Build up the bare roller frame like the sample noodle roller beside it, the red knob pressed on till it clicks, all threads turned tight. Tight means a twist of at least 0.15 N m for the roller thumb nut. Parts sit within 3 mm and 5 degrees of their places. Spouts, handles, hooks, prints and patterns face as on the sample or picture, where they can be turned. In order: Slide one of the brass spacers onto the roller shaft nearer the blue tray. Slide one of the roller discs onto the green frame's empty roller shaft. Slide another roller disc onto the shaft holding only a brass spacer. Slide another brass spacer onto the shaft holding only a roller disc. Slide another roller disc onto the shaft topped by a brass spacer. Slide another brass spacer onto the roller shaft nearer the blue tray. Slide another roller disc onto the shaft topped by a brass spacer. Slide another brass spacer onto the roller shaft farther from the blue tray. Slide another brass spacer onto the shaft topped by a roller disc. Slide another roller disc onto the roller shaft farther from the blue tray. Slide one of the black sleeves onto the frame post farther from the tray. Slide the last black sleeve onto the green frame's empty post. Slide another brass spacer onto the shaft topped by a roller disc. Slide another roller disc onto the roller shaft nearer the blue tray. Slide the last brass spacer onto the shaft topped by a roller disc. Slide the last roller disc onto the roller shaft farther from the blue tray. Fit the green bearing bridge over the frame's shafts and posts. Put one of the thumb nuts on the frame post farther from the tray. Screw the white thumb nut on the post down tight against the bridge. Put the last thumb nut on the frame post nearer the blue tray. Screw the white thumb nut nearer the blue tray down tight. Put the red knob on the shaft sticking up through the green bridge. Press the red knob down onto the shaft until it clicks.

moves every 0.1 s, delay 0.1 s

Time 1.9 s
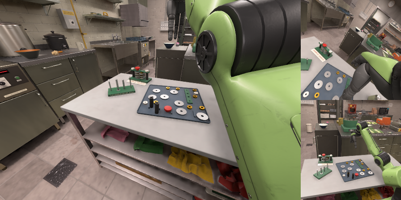C534 R519501364500600500525500597096t515488623i521606624m504606625r487607622e528502288 E514534

hold
Rm500498500
Ri498500500m500481499r500489501
Ri496500500m500456485r500458494
Ri495500500m502445462r502437467
Rm502459456r503450448
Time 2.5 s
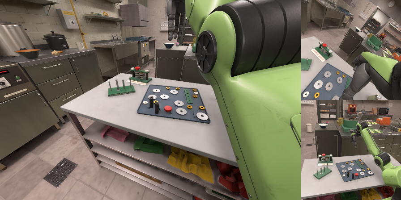C534 R519501364500600500525500597080t515488623i517606624m504561609r488562613e528502288 E514534

Ri498500500m502483469r502478458
Rr501496480
Rm500499494r500499493
Rm500500496r500500495
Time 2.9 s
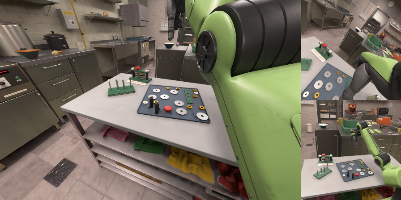C534 R519501364500600500525500597072t515488623i515605624m506543576r490539569e528502288 E514534

R500499500r500501496
R500496500e500496500
R500492500e500492500
R500488500e500488500
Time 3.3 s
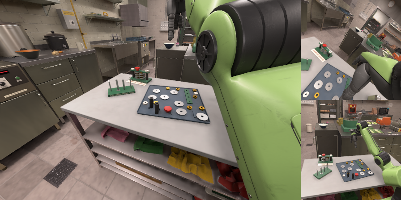C534 R519501364500600500525500597072t515488623i515605624m506544575r490540566e528502288 E514534

R500485500e500485500
R500482500e500482500
R500478500e500479499
R500475501e500477498
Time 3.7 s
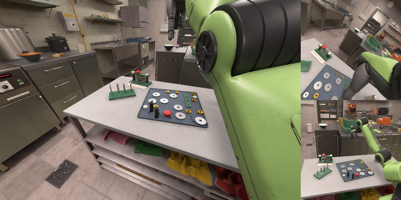C534 R519501364500600500525500597072t515488623i515605624m506544575r490540566e528503288 E514534

R500472501e500475498
R499474501e500476498
R499476501e500477499
R499478501e500479500
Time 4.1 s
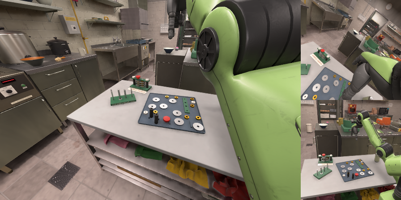C534 R519500364500600501525499597072t515488623i515605624m506544575r490540566e528501287 E514534

R500476501e500478500
R500476501e500478500
R500476501e500478499
R500477501e500478500
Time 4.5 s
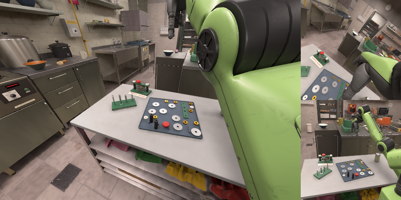C534 R519500364500600501525499597072t515488623i515605624m506544575r490540566e528502287 E514534

R500477502e500478499
R499477501e500478499
R499476501e500477499
R499475501e500477499
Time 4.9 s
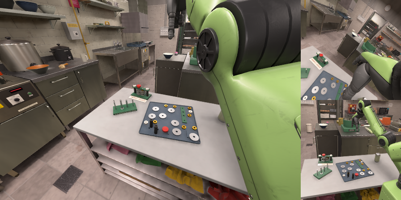C534 R519500364500600501525499597072t515488623i515605624m506544575r490540566e528501287 E514534

R500476501e500478499
R500476501e500478500
R500476501e500478500
R500476501e500478499
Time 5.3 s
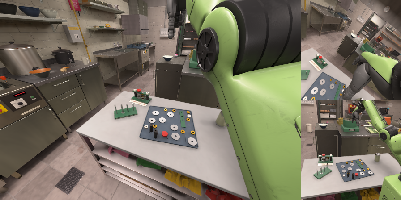C534 R519500364500600501525499597072t515488623i515605624m506544575r490540566e528501287 E514534

R500477501e500478499
R500477501e500478500
R499476501e500478499
R499477501e500478500
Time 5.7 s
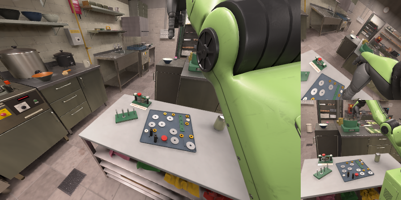C534 R519500364500600501525499597072t515488623i515605624m506544575r490540566e528501287 E514534

R499477501e500478500
R500476501e500478499
R500477501e500478499
R500476501e500478499
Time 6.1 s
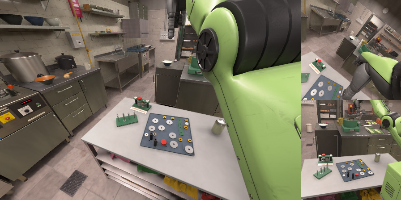C534 R519500364500600501525499597072t515488623i515605624m506544575r490540566e528501287 E514534

R500477501e500478500
R500477501e500478500
R500480501e500479501
R500483501e500481502
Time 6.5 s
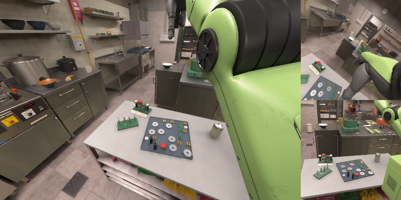C534 R519501364500600501525499597072t515488623i515605624m506544575r490540566e528501288 E514534

R499487501e500486501
R499491500e500490500
R500495500e500495500
hold
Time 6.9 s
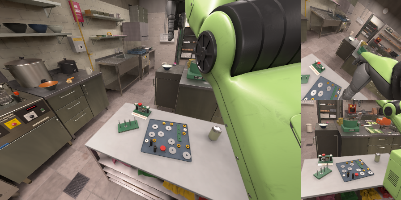C534 R519502365500600500525500597072t515488623i515605624m506544575r490540566e528502288 E514534

hold
hold
R500499499 B500500502
B500500510
B500500523
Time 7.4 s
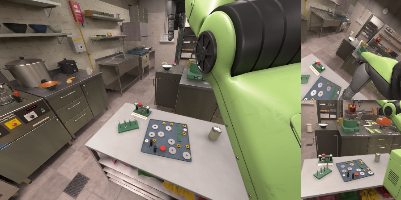C534 R519501364500600500525500597072t515488623i515605624m506544575r490540566e528502288 E514534

R498500500 B500500536
B500500548
R498500500 B500500558
R499500500 B500500566
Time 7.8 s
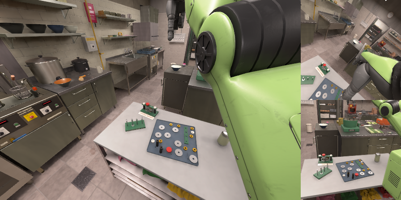C534 R519501364500600500525500597072t515488623i515605624m506544575r490540566e526502289 E514534

R499500500 B500500571
B500500574
B500500574
B500500573
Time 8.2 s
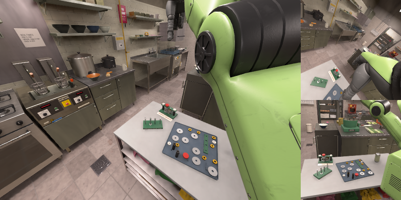C534 R519502365500600500525500597072t515488623i515605624m506544575r490540566e526502289 E514534

B500500569
B500500562
B500500553
B500500542
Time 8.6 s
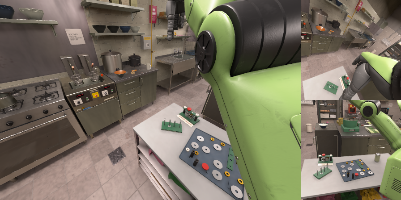C534 R519502364500600500525500597072t515488623i515605624m506544575r490540566e526502288 E514534

B500500531
B500500517
R502499500
hold
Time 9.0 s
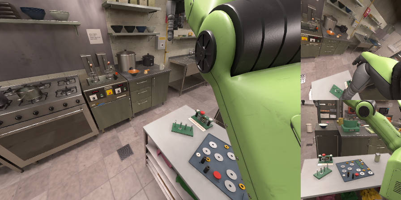C534 R519502365500600500525500597072t515488623i515605624m506544575r490540566e528502288 E514534

hold
R500500500
hold
hold
